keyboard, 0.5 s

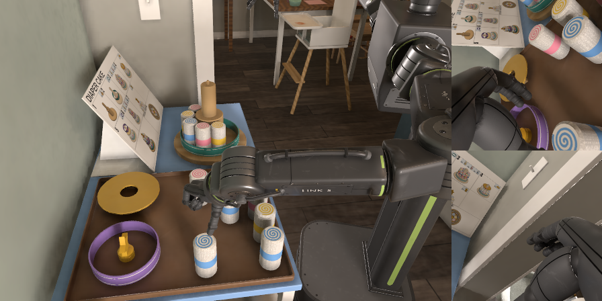R 126 273 1193, -25 97 6, -94 -26 22, 81, tips 13 -10 103, 18 89 104, 3 89 105, -11 90 102, -24 88 86. L -48 492 452, -23 97 -11, 43 0 -90, 61, tips 12 -3 104, 20 -76 105, 6 -76 106, -8 -34 56, -18 -33 50. Base. Camera 1447, 0 59 81, 100 0 0

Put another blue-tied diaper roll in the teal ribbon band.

L> f22 s4 q1
